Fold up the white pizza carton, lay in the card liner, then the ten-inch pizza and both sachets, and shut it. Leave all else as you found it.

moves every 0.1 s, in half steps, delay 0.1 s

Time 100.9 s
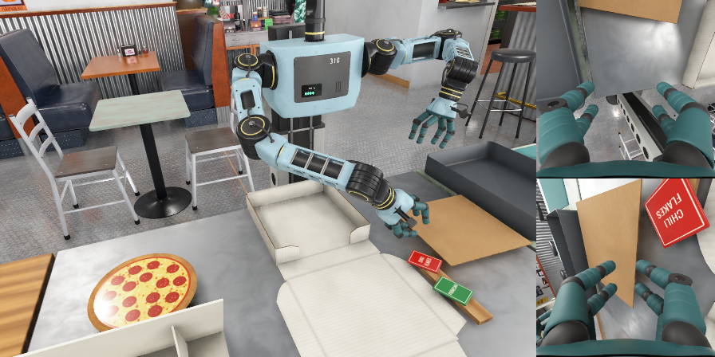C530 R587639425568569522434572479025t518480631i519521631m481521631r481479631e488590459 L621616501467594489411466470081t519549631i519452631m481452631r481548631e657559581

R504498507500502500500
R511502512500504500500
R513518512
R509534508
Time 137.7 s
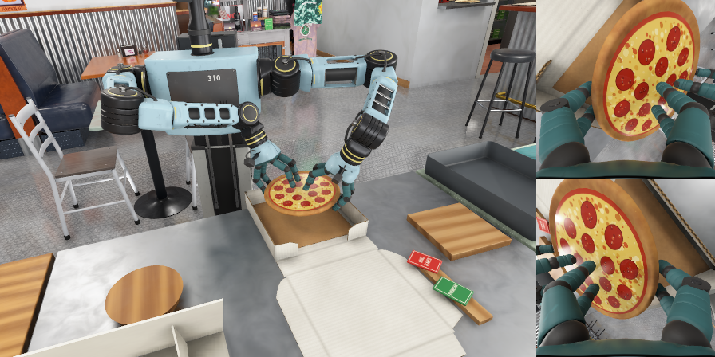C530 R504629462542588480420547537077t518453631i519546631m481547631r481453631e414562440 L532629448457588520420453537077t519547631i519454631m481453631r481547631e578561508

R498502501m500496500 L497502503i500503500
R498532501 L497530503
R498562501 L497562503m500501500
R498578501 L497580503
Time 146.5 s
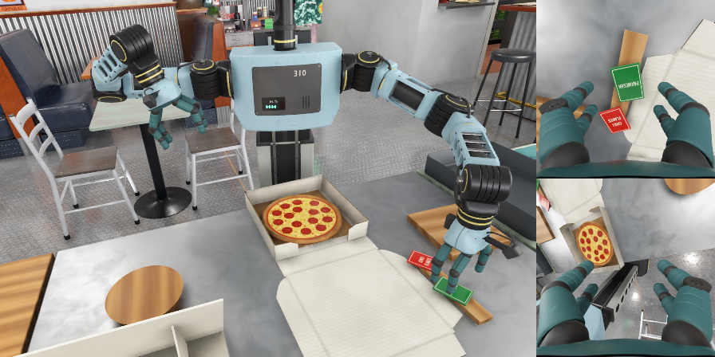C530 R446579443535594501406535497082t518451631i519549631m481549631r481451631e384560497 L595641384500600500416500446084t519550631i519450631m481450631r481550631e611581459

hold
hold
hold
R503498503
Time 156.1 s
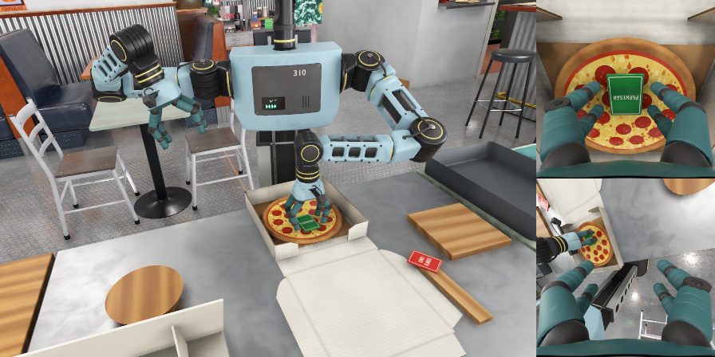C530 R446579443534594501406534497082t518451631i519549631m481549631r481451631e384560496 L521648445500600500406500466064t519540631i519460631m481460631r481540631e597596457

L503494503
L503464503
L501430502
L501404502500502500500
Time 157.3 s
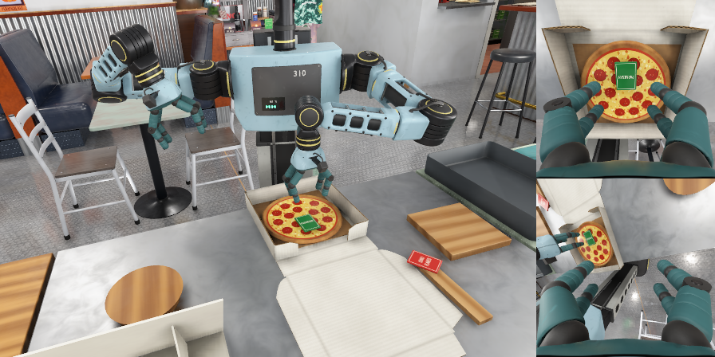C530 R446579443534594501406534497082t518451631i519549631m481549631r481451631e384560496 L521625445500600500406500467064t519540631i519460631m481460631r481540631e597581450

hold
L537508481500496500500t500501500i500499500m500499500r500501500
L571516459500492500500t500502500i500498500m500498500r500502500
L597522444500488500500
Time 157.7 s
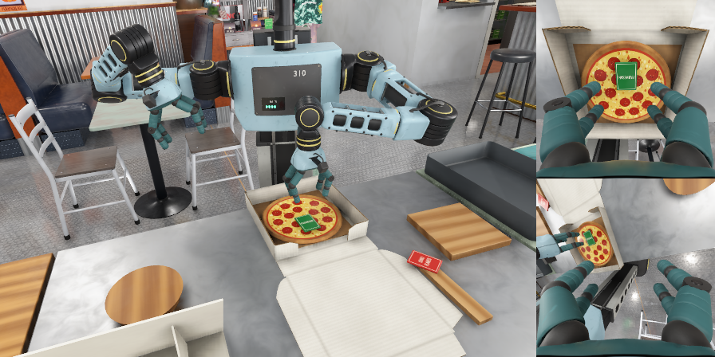C530 R446579443534594501406534497082t518451631i519549631m481549631r481451631e384560496 L522626444500600500406500466065t519540631i519459631m481460631r481540631e598581451

L604524443500488500500t500502500i500498500m500497500r500503500
L604524443499488498500
L604522443499488498500t500502500i500498500m500497500r500503500
L603522442499486498500r500502500
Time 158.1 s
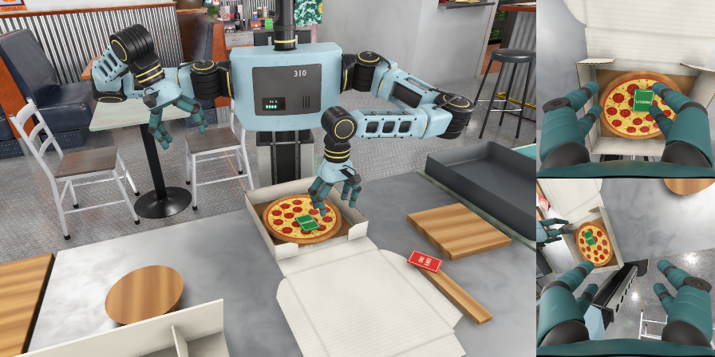C530 R446579443534594501406534497082t518451631i519549631m481549631r481451631e384560496 L539630434500600501408500460069t519542631i519458631m481457631r481543631e611580459

L605522440499486498500t500502500i500497500m500498500r500502500
L605524440497488500500i500498500
L605524440497488500500t500502500i500498500m500498500r500502500
L604524443499488498500
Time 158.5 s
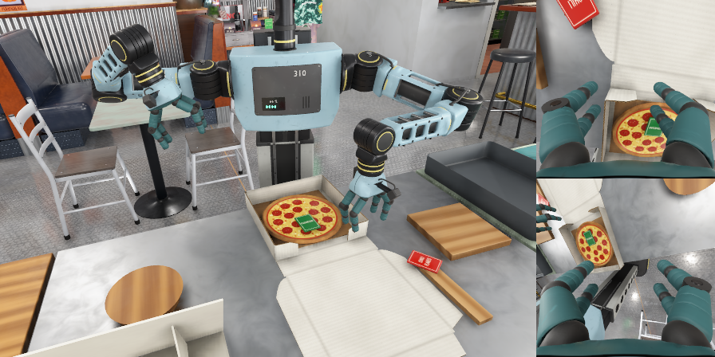C530 R446579443534594501406534497082t518451631i519549631m481549631r481451631e384560496 L557634424500600501412500453073t519544631i519455631m481455631r481545631e620579467

L603524442499488498500t500502500i500498500m500498500r500502500
L603522442499488498500
L599522443499488498500t500502500i500497500m500498500r500502500
L584518453499488498500i500498500
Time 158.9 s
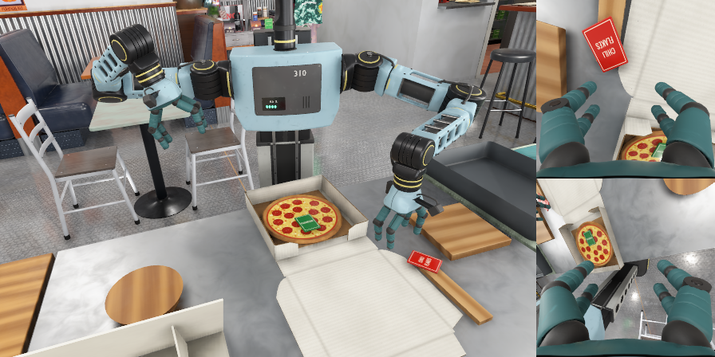C530 R446579443534594501406534497082t518451631i519549631m481549631r481451631e384560496 L575638413500600501415500447076t519546631i519454631m481454631r481546631e624578472

L563514466497488500500
L537506481
hold
L503500500499498498500
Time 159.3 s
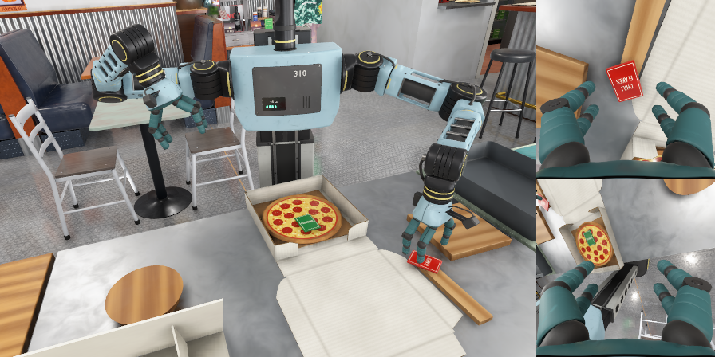C530 R446579443534594501406534497082t518451631i519549631m481549631r481451631e384560496 L588641406500600500419500441079t519547631i519452631m481453631r481547631e625578473

hold
L498500501
hold
L498508501
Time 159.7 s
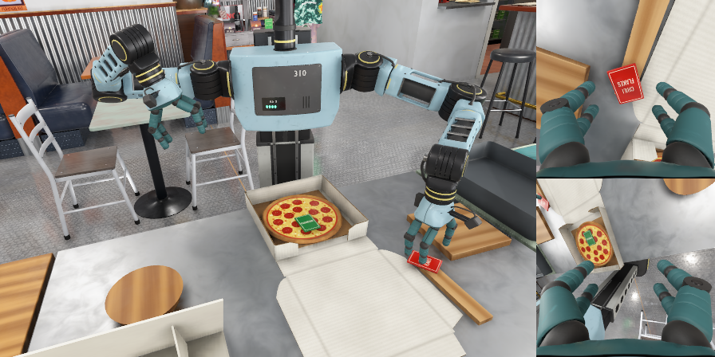C530 R446579443534594501406534497082t518451631i519549631m481549631r481451631e384560496 L588641406500600500420500440079t519548631i519452631m481453631r481547631e625578473

L498524501
L500538503
L500546503
L500544503
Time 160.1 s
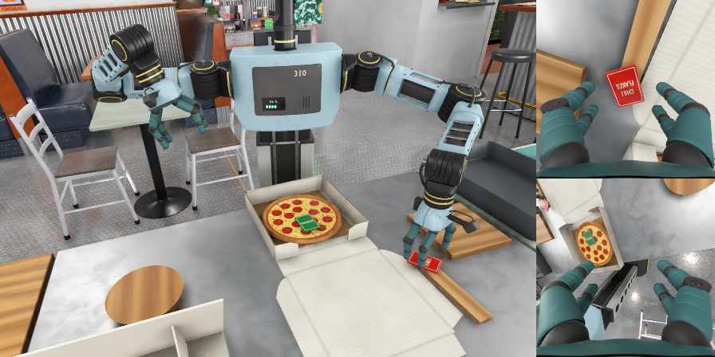C530 R446579443534594501406534497082t518451631i519549631m481549631r481451631e384560496 L588645406500600500420501440079t519548631i519452631m481453631r481547631e624579472

L500536503
L498522501
L498510501500502500500
hold
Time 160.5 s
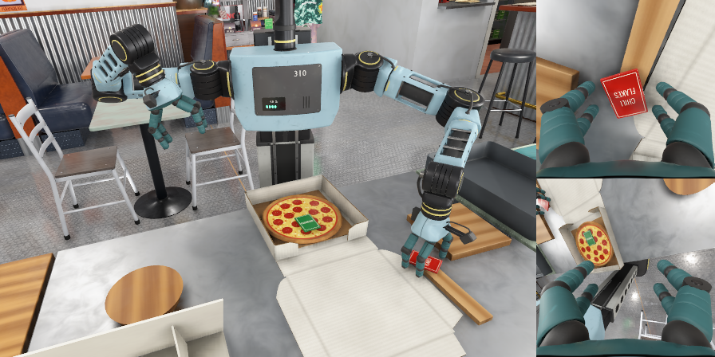C530 R446579443534594501406534497082t518451631i519549631m481549631r481451631e384560496 L588651406500600500420500440079t519548631i519452631m481453631r481547631e623581472

hold
Lt500487500i500511500m500513500r500488500
hold
Lt500488500i500511500m500512500r500488500
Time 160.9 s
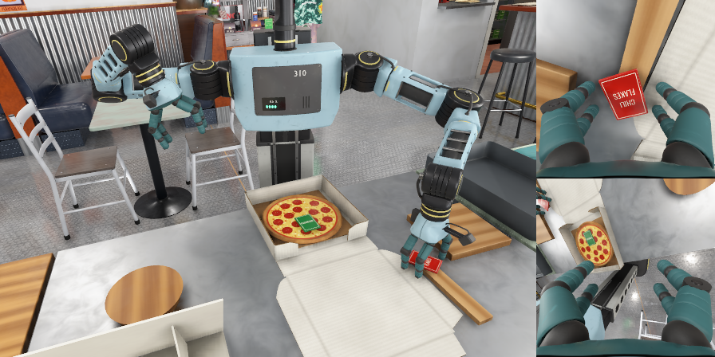C530 R446579443534594501406534497082t518451631i519549631m481549631r481451631e384560496 L588652406500600500419501441075t519545631i519454631m481455631r481546631e623582472

Lt500488500i500511500m500512500r500488500
Lt500489500i500512500m500512500r500488500
Lt500495500i500511500m500505500r500494500
Lt500499499i500503499r500498499
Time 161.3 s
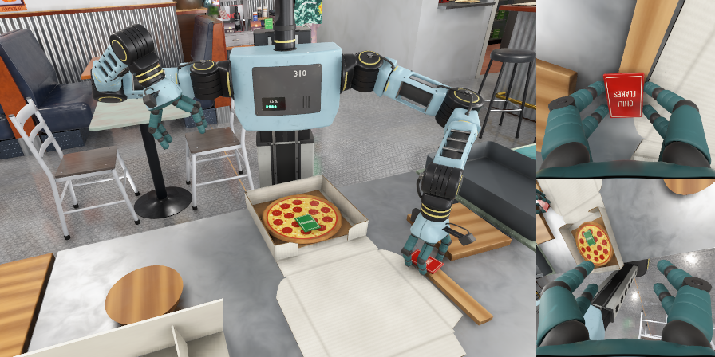C530 R446579443534594501406534497082t518451631i519549631m481549631r481451631e384560496 L588652406500600500419501441047t519529631i519467632m481469631r481532631e623582472

Lt500495499i500508498m500508498r500492498
Lt500493499i500510498m500511498r500489498
Lt500493499
Li500510498
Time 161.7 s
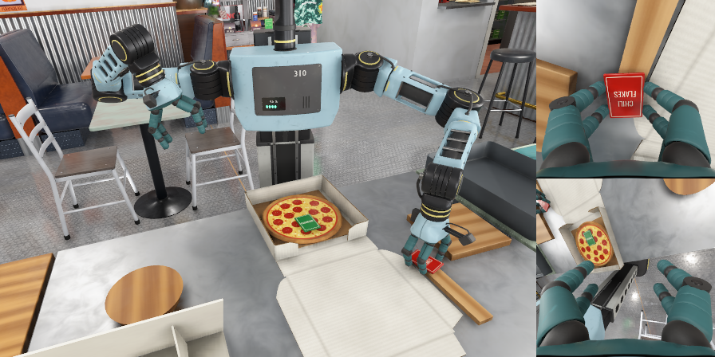C530 R446579443534594501406534497082t518451631i519549631m481549631r481451631e384560496 L588652406500600500419501441046t519529631i519468631m481469631r481531631e623582472

hold
hold
hold
hold
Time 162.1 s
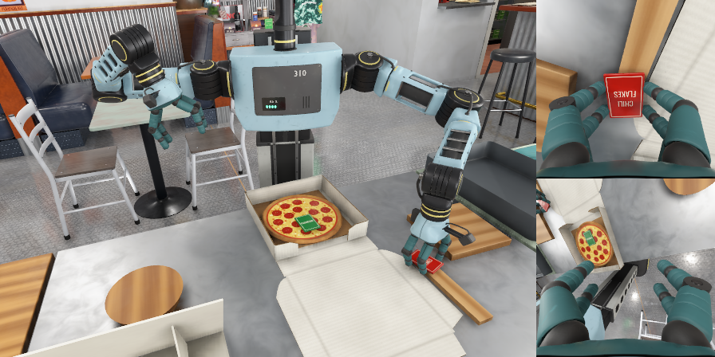C530 R446579443534594501406534497082t518451631i519549631m481549631r481451631e384560496 L588652406500600500419501441046t519529631i519468631m481469631r481531631e623582472

hold
hold
hold
hold
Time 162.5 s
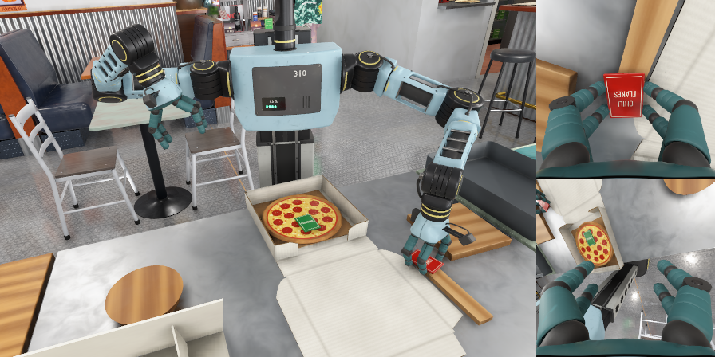C530 R446579443534594501406534497082t518451631i519549631m481549631r481451631e384560496 L588652406500600500419501441046t519529631i519468631m481469631r481531631e623582472

hold
hold
hold
hold
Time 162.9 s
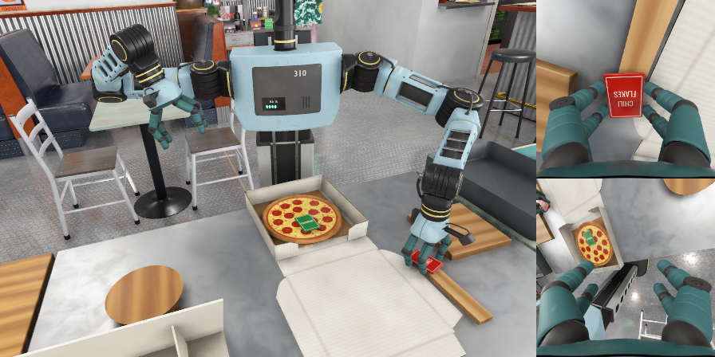C530 R446579443534594501406534497082t518451631i519549631m481549631r481451631e384560496 L588652406500600500419501441046t519529631i519468631m481469631r481531631e623582472

L501498502
hold
hold
hold
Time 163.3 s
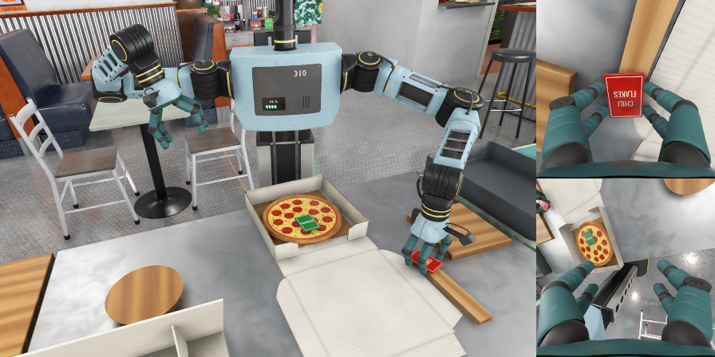C530 R446579443534594501406534497082t518451631i519549631m481549631r481451631e384560496 L588652406500600500419501441046t519529631i519468631m481469631r481531631e623582472

hold
L500494503
L500486503
L500462503
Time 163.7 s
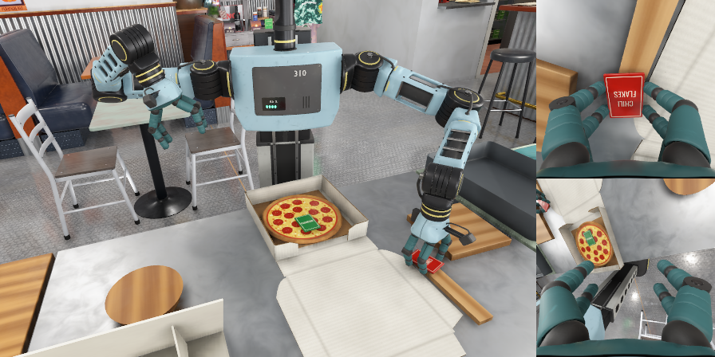C530 R446579443534594501406534497082t518451631i519549631m481549631r481451631e384560496 L588652406500600500419501441046t519529631i519468631m481469631r481531631e623582472

L500426503
L501410502
L501416502
L501442502
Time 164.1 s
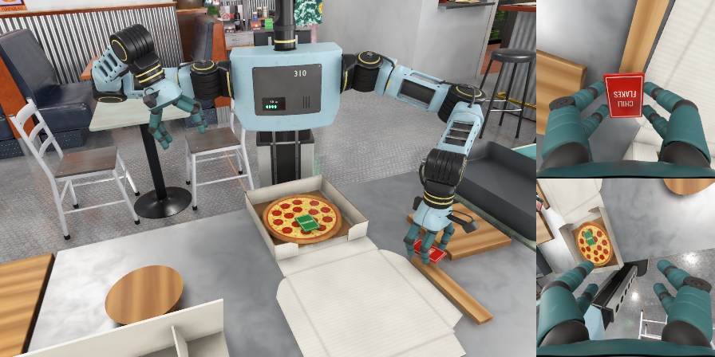C530 R446579443534594501406534497082t518451631i519549631m481549631r481451631e384560496 L588642406500600500419500441046t519529631i519468631m481469631r481531631e625578473

L498468501
hold
hold
hold
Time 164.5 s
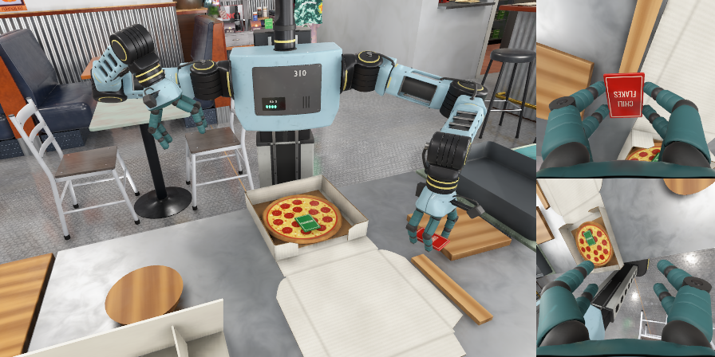C530 R446579443534594501406534497082t518451631i519549631m481549631r481451631e384560496 L588634406500600500419500441046t519529631i519468631m481469631r481531631e625576472

L467500529500502500500e503496503
L433500557500506500500e505496506
L408500578500510500500
L402500583500512500500
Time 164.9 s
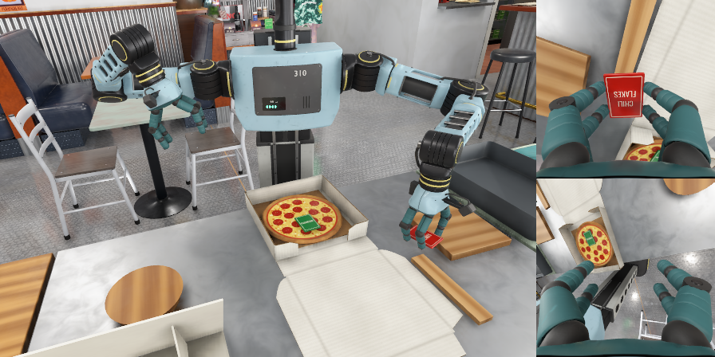C530 R446579443534594501406534497082t518451631i519549631m481549631r481451631e384560496 L583634409501600500419501442046t519529631i519468631m481469631r481531631e626576473

L401500584501512502500
L401502584501510502500
L401502584501510502500
L399502586501510502500
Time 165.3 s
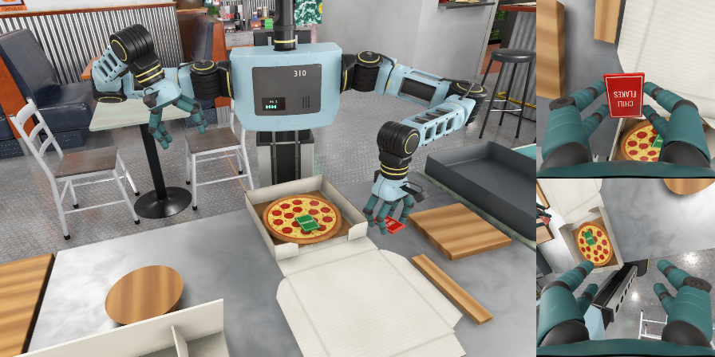C530 R446579443534594501406534497082t518451631i519549631m481549631r481451631e384560496 L566634423501600499415500448046t519529631i519468631m481469631r481531631e625577472

L399500586501512502500
L400500583501512502500
L401502584501512502500
L401502584501510502500
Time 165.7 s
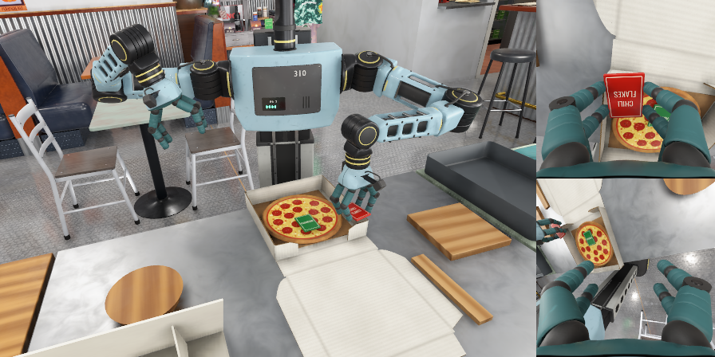C530 R446579443534594501406534497082t518451631i519549631m481549631r481451631e384560496 L548635438501600499412501453046t519529631i519468631m481469631r481531631e619581466

L401502584501510502500
L401500584501510502500
L402500583501512502500
L405500580501512502500
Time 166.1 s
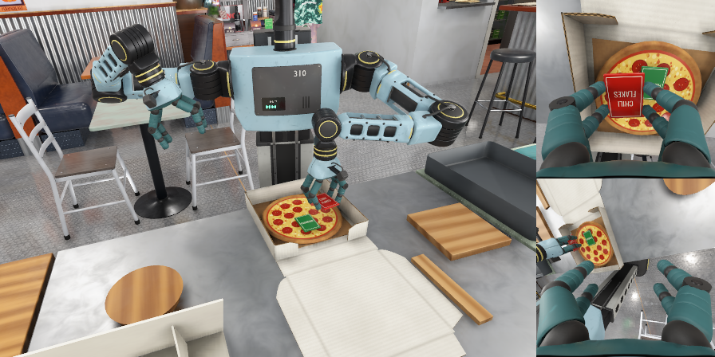C530 R446579443534594501406534497082t518451631i519549631m481549631r481451631e384560496 L531635452501600500409501459046t519529631i519468631m481469631r481531631e606586457

L421500567501510502500
L441500551501510502500
L467500532
L488504516
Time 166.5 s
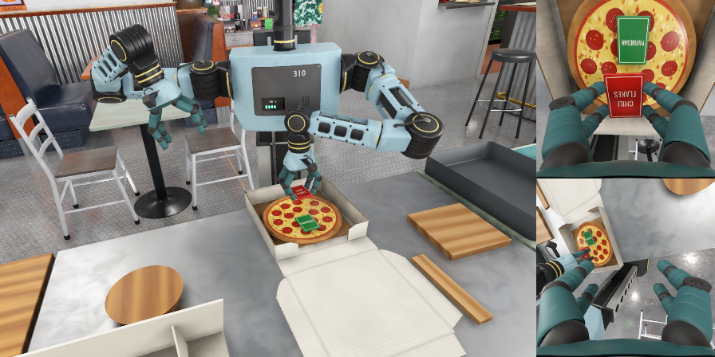C530 R446579443534594501406534497082t518451631i519549631m481549631r481451631e384560496 L516635464501600500406501465046t519529631i519468631m481469631r481531631e590591451

L497520505
L501538502
L501552502
L501554502
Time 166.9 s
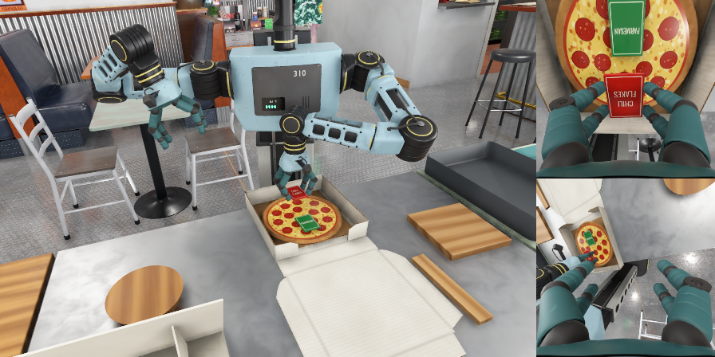C530 R446579443534594501406534497082t518451631i519549631m481549631r481451631e384560496 L514638466501600501406501466046t519529631i519468631m481469631r481531631e588592451

L503546503
L504534502t500495499i500507499m500508499r500492499
L501520502t500498500i500502500m500503500r500497500
L501510502t500501500i500499500m500499500r500501500
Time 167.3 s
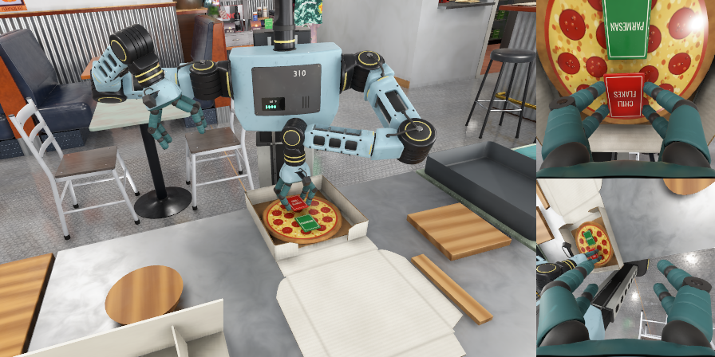C530 R446579443534594501406534497082t518451631i519549631m481549631r481451631e384560496 L514647466500600501406501466046t519529631i519468631m481469631r481531631e589595453

Lt500503500i500497500m500497500r500503500
Lt500505500i500495500m500495500r500505500
Lt500511500i500491500m500491500r500510500
Lt500509500i500495500m500493500r500507500
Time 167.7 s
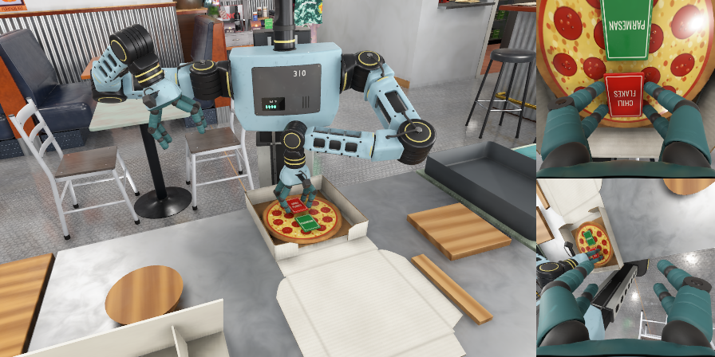C530 R446579443534594501406534497082t518451631i519549631m481549631r481451631e384560496 L514648466500600501406500466052t519532631i519465631m481466631r481534631e589596453

Lt500505500
hold
hold
hold
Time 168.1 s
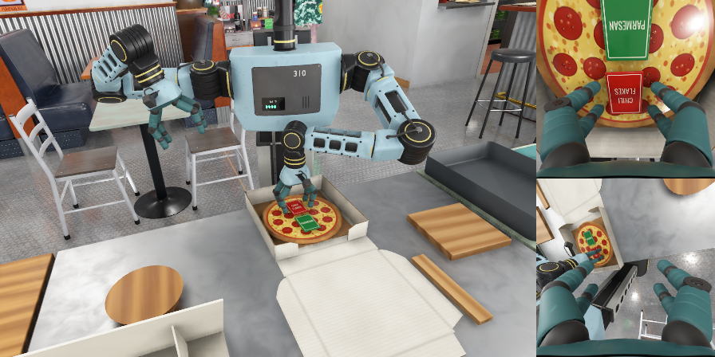C530 R446579443534594501406534497082t518451631i519549631m481549631r481451631e384560496 L514648466500600501406500466065t519540631i519460631m481460631r481540631e589596453

hold
hold
hold
L503492503
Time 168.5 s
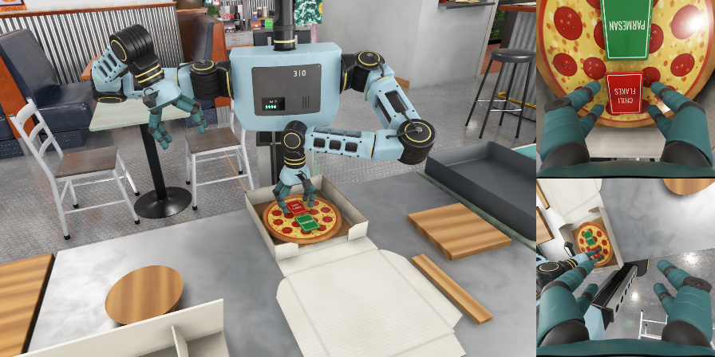C530 R446579443534594501406534497082t518451631i519549631m481549631r481451631e384560496 L514648466500600501406500466065t519540631i519460631m481460631r481541631e589596453

L503462503
L501430502
L501406502e489454475
L501400502e488432468
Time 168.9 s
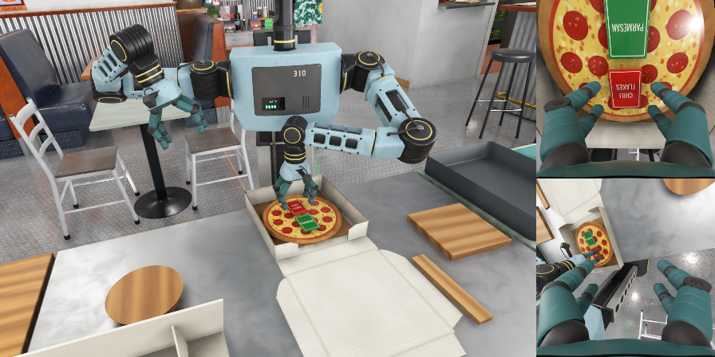C530 R446579443534594501406534497082t518451631i519549631m481549631r481451631e384560496 L514643466500600500406500466065t519540631i519460631m481460631r481541631e589594452

L501414502e491424468
L501434502e493430474
L503462503e497452484
L503482503
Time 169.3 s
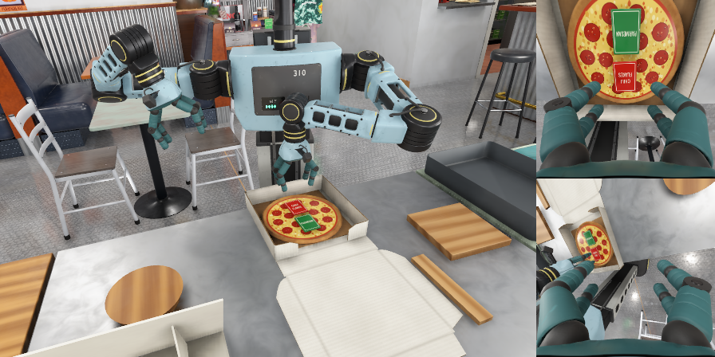C530 R446579443534594501406534497082t518451631i519549631m481549631r481451631e384560496 L514628465500600500406500466065t519540631i519460631m481460631r481541631e588582447

hold
hold
hold
hold
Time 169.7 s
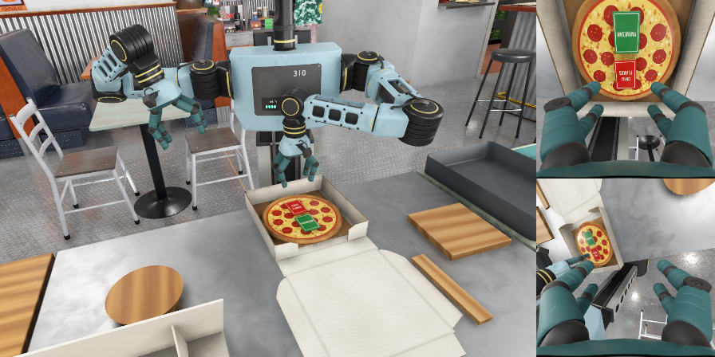C530 R446579443534594501406534497082t518451631i519549631m481549631r481451631e384560496 L514625466500600500406500466065t519540631i519460631m481460631r481541631e587579446

hold
L503500500
hold
hold
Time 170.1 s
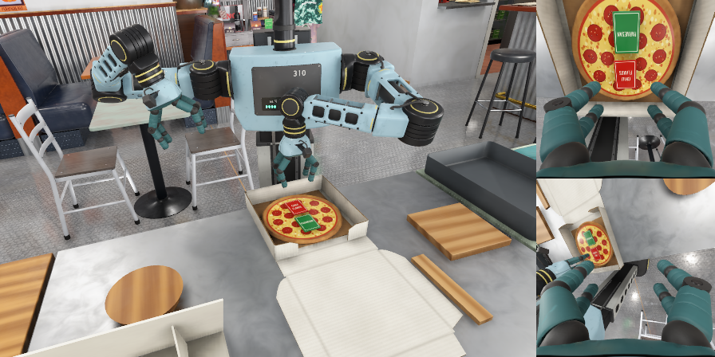C530 R446579443534594501406534497082t518451631i519549631m481549631r481451631e384560496 L514625466500600501406500466065t519540631i519460631m481460631r481541631e587579446

hold
L503476503
L503454503e493466492
L503448503e499454490
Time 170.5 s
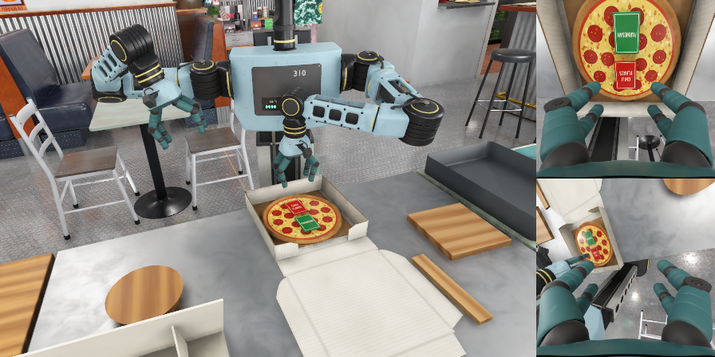C530 R446579443534594501406534497082t518451631i519549631m481549631r481451631e384560496 L514625465500600501406500466065t519540631i519460631m481460631r481541631e587579446

L501458502e501456492
L501474502
hold
hold
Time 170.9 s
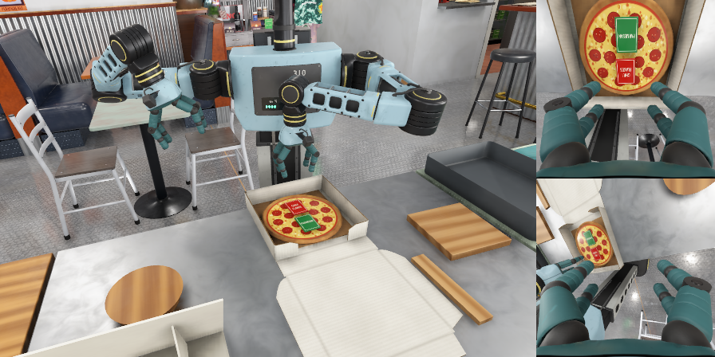C530 R446579443534594501406534497082t518451631i519549631m481549631r481451631e384560496 L514617465500600500406500466065t519540631i519460631m481460631r481541631e587572445

hold
hold
B498498504
B493492517
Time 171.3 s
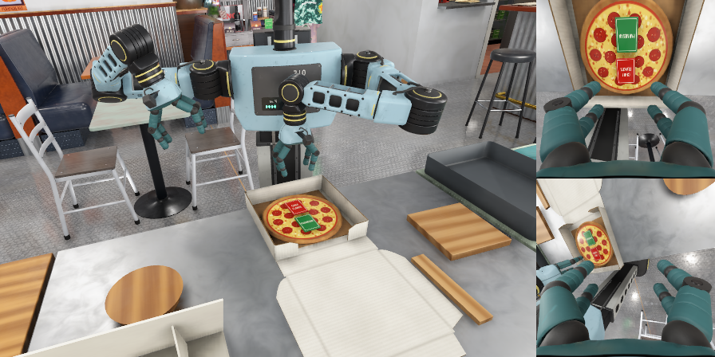C530 R446579443534594501406534497082t518451631i519549631m481549631r481451631e384560496 L514617465500600501406500466065t519540631i519460631m481460631r481541631e587571445

B486484535
B480476550
B476471559
B474469563
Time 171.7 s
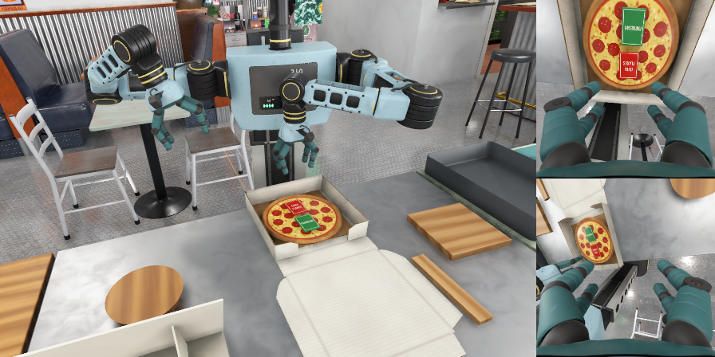C530 R448579442534594504407534488082t518451631i519549631m481549631r481451631e381560490 L514617471500600501409500457065t519540631i519460631m481460631r481541631e588571458

B475470560
B479475552
B485482539
B491490522
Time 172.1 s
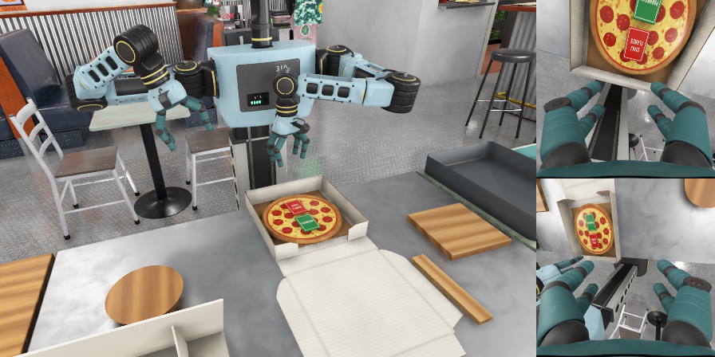C530 R449579443533594510411535472082t518451631i519549631m481549631r481451631e376560477 L509616483500600500418500442065t519540631i519460631m481460631r481541631e586571482

hold
hold
hold
hold
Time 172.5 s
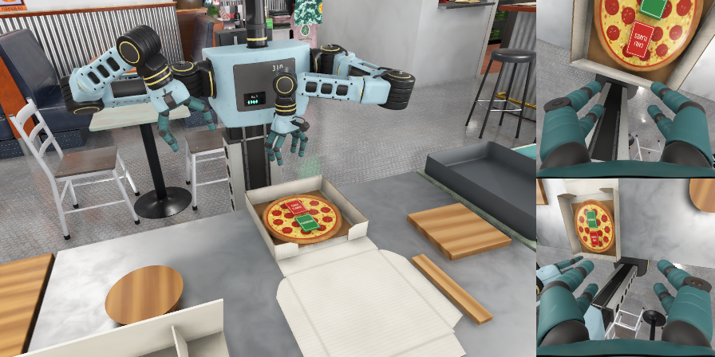C530 R451579442532594511412534468082t518451631i519549631m481549631r481451631e376560473 L509617485500600501421500439065t519540631i519460631m481460631r481541631e585571488

hold
hold
hold
hold
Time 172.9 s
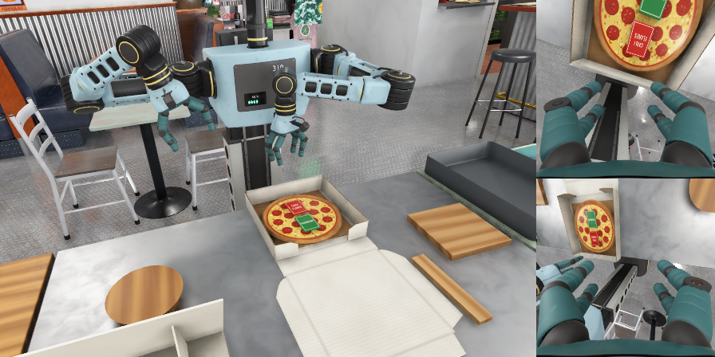C530 R451579442533594511412534468082t518451631i519549631m481549631r481451631e375560474 L509616485500600501421500439065t519540631i519460631m481460631r481541631e585571487

hold
hold
hold
R501504504 L500504503
R503516503e502518499 L501518502e500518500
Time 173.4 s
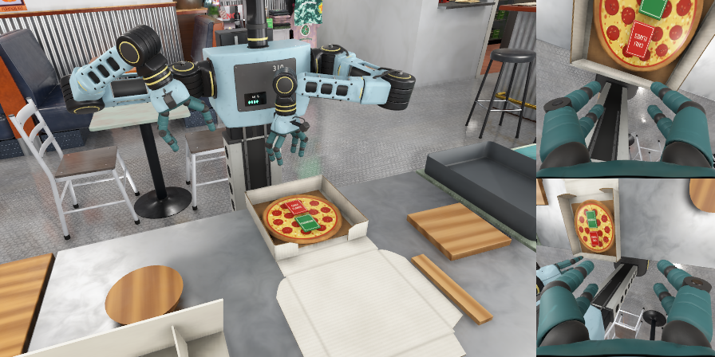C530 R451579442533594511412534468082t518451631i519549631m481549631r481451631e375560474 L509617485500600501421500439065t519540631i519460631m481460631r481541631e585571487

R503534503e502536499 L503536503e500536500
R501550502e502552499 L503550503e501552502
R501558502e500556500 L501556502e500556500
R500554503e500556500 L501554502e500556500
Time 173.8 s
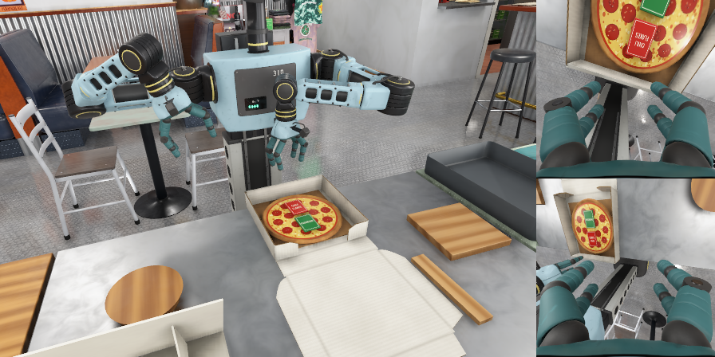C530 R451584442532594511412534468082t518451631i519549631m481549631r481451631e375565474 L509622485500600501421500439065t519540631i519460631m481460631r481541631e585576488

R501542504e502550496 L500544503e500546500
Re503532495 Le500528500
hold
R501502502
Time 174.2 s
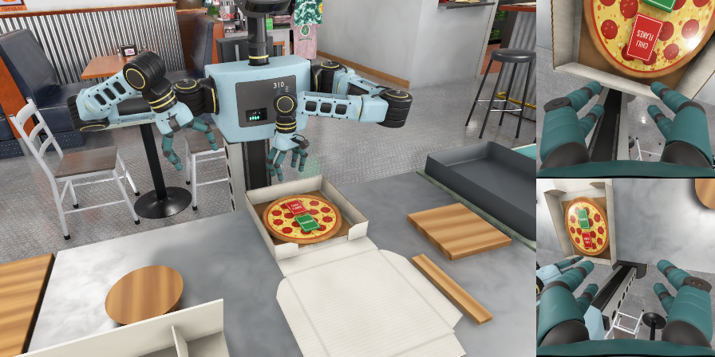C530 R451592442532594511412534468082t518451631i519549631m481549631r481451631e375573474 L509630485500600501421500439065t519540631i519460631m481460631r481541631e585585487

hold
hold
hold
R523518475499500496500t500501500m500499500r500502500 L485504483494506500500
